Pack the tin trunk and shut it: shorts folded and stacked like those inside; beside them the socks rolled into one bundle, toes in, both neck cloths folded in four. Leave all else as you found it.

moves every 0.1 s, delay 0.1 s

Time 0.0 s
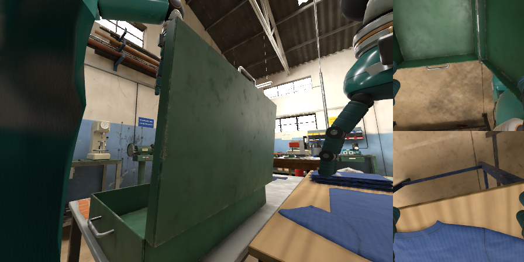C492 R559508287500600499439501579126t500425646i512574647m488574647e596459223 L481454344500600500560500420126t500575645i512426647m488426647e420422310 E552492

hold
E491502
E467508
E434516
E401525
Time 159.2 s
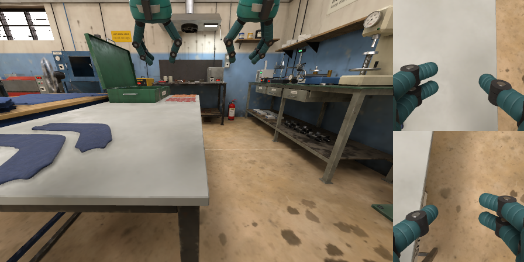C520 R532486360499581559599492511045t500469646i512530647m488530647e597460294 L475486360500581558600500500045t500531646i512470647m488470647e407453296 E500520

B500505499
B499509498
B499512498
B499515497
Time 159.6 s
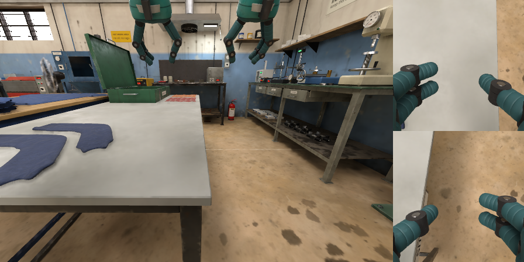C520 R532486360499581559599492512045t500469646i512530647m488530647e597460294 L475486360500581558600500500045t500531646i512470647m488470647e407453296 E500520

B499517496
B499520495
B499522495
B498525495
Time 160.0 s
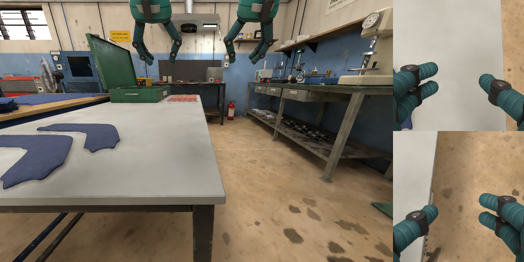C520 R532486360499581559599492511045t500469646i512530647m488530647e597460294 L475486360500581558600500500045t500531646i512470647m488470647e407453296 E500520

B498527495
B498529494
B498531493
B498533493
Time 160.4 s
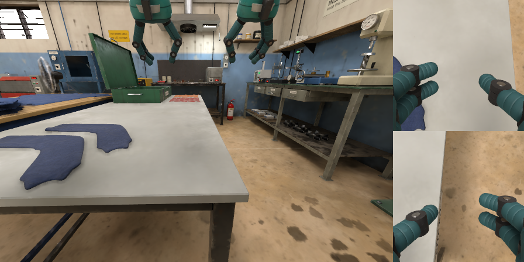C520 R532486360499581559599492511045t500469646i512530647m488530647e597460294 L475486360500581558600500500045t500531646i512470647m488470647e407453296 E500520

B498535493
B498536493
B498537492
B498539492
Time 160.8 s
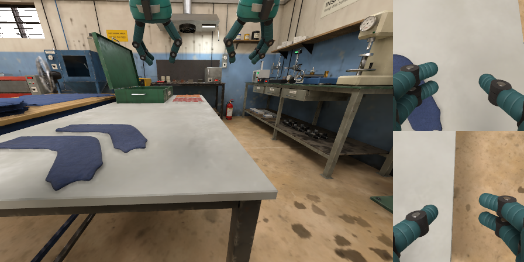C520 R532486360499581559599492511045t500469646i512530647m488530647e597460294 L475486360500581558600500500045t500531646i512470647m488470647e407453296 E500520

B498539491
B498540491
B498540491
B497540492
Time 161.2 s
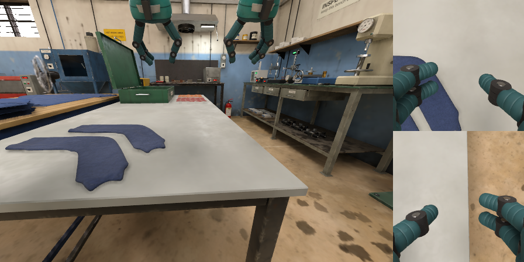C520 R532486360499581559599492511045t500469646i512530647m488530647e597460294 L475486360500581558600500500045t500531646i512470647m488470647e407453296 E500520

B497540492
B498540492
B498539492
B498538492
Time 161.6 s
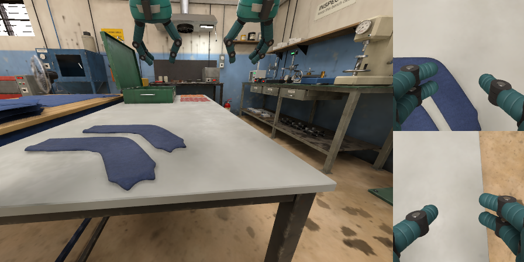C520 R532486360499581559599492511045t500469646i512530647m488530647e597460294 L475486360500581558600500500045t500531646i512470647m488470647e407453296 E500520

B498537492
B498535492
B498534493
B498532493
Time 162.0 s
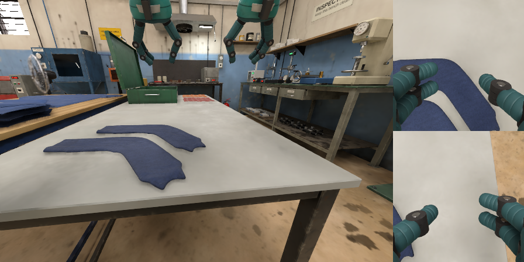C520 R532486360500581559599492511045t500469646i512530647m488530647e597460294 L475486360500581558600500500045t500531646i512470647m488470647e407453296 E500520

B498531493
B498529494
B498527495
B499524495
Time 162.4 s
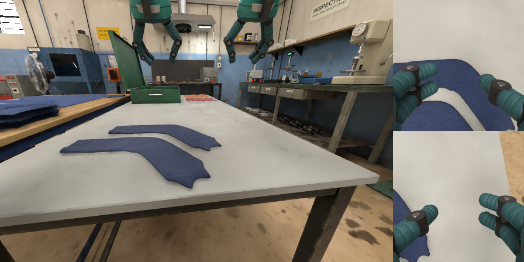C520 R532486360499581559599492511045t500469646i512530647m488530647e597460294 L475486360500581558600500500045t500531646i512470647m488470647e407453296 E500520

B499521495
B499519496
B499517497
B499514497
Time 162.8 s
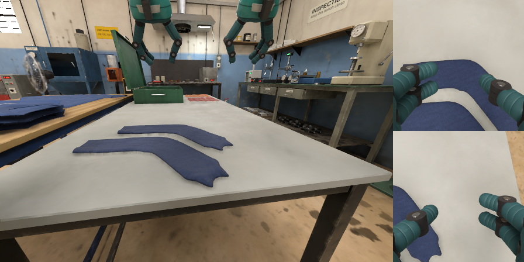C520 R532486360500581559599492511045t500469646i512530647m488530647e597460294 L475486360500581558600500500045t500531646i512470647m488470647e407453296 E500520

B499510497
B499507498
B500505499
hold
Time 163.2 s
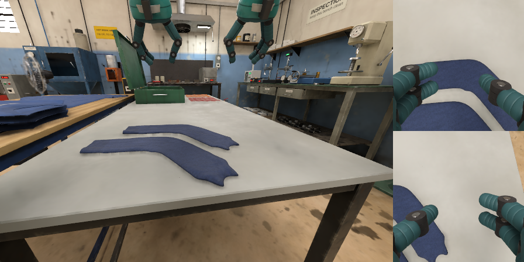C520 R532486360500581559599492511045t500469646i512530647m488530647e597460294 L475486360500581558600500500045t500531646i512470647m488470647e407453296 E500520

hold
hold
hold
hold
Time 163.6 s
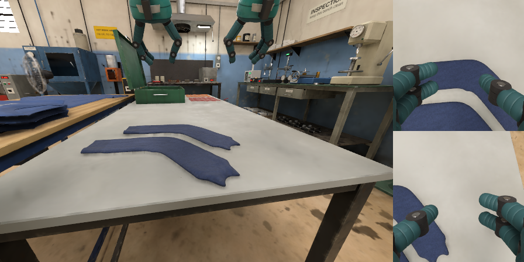C520 R532486360499581559599492511045t500469646i512530647m488530647e597460294 L475486360500581558600500500045t500531646i512470647m488470647e407453296 E500520

hold
R499502499499497499500 L498503501499500500500
R499504498499493497500 L496505501498500500500
R498507497498489496500 L494509502496499500500
